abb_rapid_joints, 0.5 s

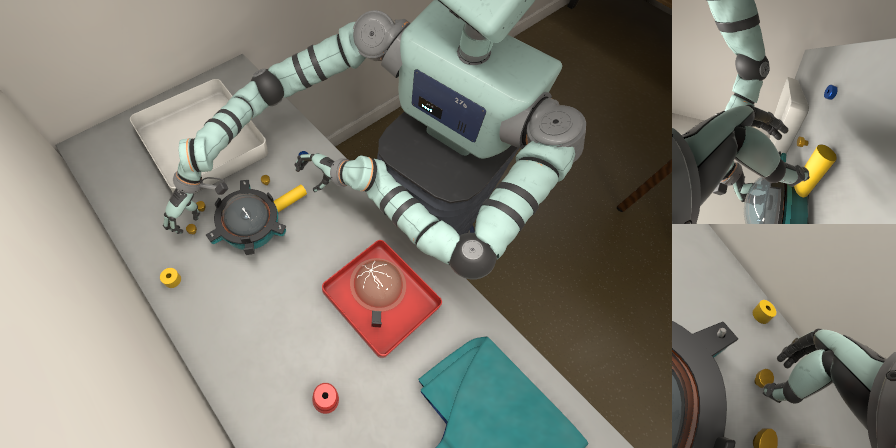R joints 56 48 -26 71 66 -78 47, 677 -344 52, 0 0 -100, 100 -8 0, 36, tips 12 15 105, 18 64 106, 3 64 105. L joints 82 23 -79 108 43 -39 28, 389 -193 86, 37 -38 -85, 18 92 -34, 54, tips 13 -6 104, 18 -73 106, 3 -73 105. Torso joints 197. Base. Camera 816 268 979, -37 -31 -88, -66 75 1
T_ROB_R: MoveAbsJ [56.1,48.3,-26.3,70.8,65.7,-78.2,46.6], vmax, fine, tool0;
T_ROB_R: g_MoveTo 35.6;
T_ROB_R: Set_thumb [12.5,15.4,104.6];
T_ROB_R: Set_index [17.9,63.6,105.8];
T_ROB_R: Set_middle [3.3,63.6,105.2];
T_ROB_L: MoveAbsJ [82.4,23.3,-79.1,107.9,42.8,-39.2,28.4], vmax, fine, tool0;
T_ROB_L: g_MoveTo 54.4;
T_ROB_L: Set_thumb [12.8,-5.9,104.3];
T_ROB_L: Set_index [17.9,-73.2,105.5];
T_ROB_L: Set_middle [3.4,-72.5,104.8];
Set_torso [196.8];
Set_base [0.0,0.0,0.0];

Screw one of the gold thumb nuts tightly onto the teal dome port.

T_ROB_R: MoveAbsJ [56.1,48.3,-26.2,70.9,65.7,-78.2,46.6], vmax, fine, tool0;
T_ROB_R: g_MoveTo 35.4;
T_ROB_R: Set_thumb [12.6,15.9,104.6];
T_ROB_R: Set_index [17.8,63.7,105.8];
T_ROB_R: Set_middle [3.3,63.7,105.1];
T_ROB_L: MoveAbsJ [80.3,21.8,-80.1,104.5,40.6,-36.5,26.6], vmax, fine, tool0;
T_ROB_L: Set_thumb [12.9,-5.6,104.4];
T_ROB_L: Set_index [17.9,-73.4,105.5];
T_ROB_L: Set_middle [3.4,-72.7,104.8];
Set_base [0.2,0.0,0.0];
